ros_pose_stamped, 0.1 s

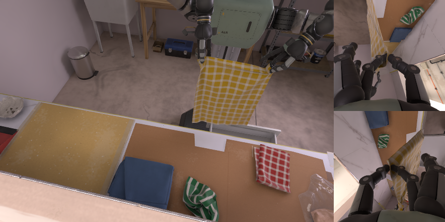R 454 -147 1377, 57 14 -81, -82 10 -56, 0, tips 0 -8 146, 23 77 145, 0 9 148, -23 86 142. L 455 158 1375, 37 -55 -75, 93 23 30, 0, tips 0 4 143, 23 -77 145, 0 -7 149, -23 -78 145. Base. Camera 1230 -143 1979, -59 -13 -79, -22 98 1
right_pose: {position: {x: 0.4545, y: -0.1471, z: 1.3766}, orientation: {x: -0.654, y: 0.691, z: -0.151, w: 0.267}}
right_gripper: {position: 0.0000}
right_thumb: {thumb_x: 0.0000, thumb_y: -0.0075, thumb_z: 0.1463}
right_index: {index_x: 0.0230, index_y: 0.0771, index_z: 0.1448}
right_middle: {middle_x: 0.0000, middle_y: 0.0094, middle_z: 0.1475}
right_ring: {ring_x: -0.0230, ring_y: 0.0861, ring_z: 0.1418}
left_pose: {position: {x: 0.4553, y: 0.1575, z: 1.3748}, orientation: {x: 0.615, y: 0.705, z: -0.088, w: 0.342}}
left_gripper: {position: 0.0000}
left_thumb: {thumb_x: 0.0000, thumb_y: 0.0043, thumb_z: 0.1433}
left_index: {index_x: 0.0230, index_y: -0.0773, index_z: 0.1450}
left_middle: {middle_x: 0.0000, middle_y: -0.0065, middle_z: 0.1485}
left_ring: {ring_x: -0.0230, ring_y: -0.0780, ring_z: 0.1448}
base: {forward: 0.0000, left: 0.0000, turn_left: 0.000}

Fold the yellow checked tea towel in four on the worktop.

right_pose: {position: {x: 0.4546, y: -0.1473, z: 1.3753}, orientation: {x: -0.654, y: 0.691, z: -0.151, w: 0.268}}
right_gripper: {position: 0.0001}
right_thumb: {thumb_x: 0.0000, thumb_y: 0.0202, thumb_z: 0.1295}
right_index: {index_x: 0.0230, index_y: 0.0772, index_z: 0.1447}
right_middle: {middle_x: 0.0000, middle_y: -0.0291, middle_z: 0.1219}
right_ring: {ring_x: -0.0230, ring_y: 0.0868, ring_z: 0.1414}
left_pose: {position: {x: 0.4550, y: 0.1574, z: 1.3734}, orientation: {x: 0.614, y: 0.705, z: -0.088, w: 0.342}}
left_thumb: {thumb_x: 0.0000, thumb_y: -0.0169, thumb_z: 0.1307}
left_index: {index_x: 0.0230, index_y: -0.0780, index_z: 0.1451}
left_middle: {middle_x: 0.0000, middle_y: 0.0323, middle_z: 0.1213}
left_ring: {ring_x: -0.0230, ring_y: -0.0785, ring_z: 0.1445}
base: {forward: 0.0001, left: 0.0000, turn_left: 0.000}
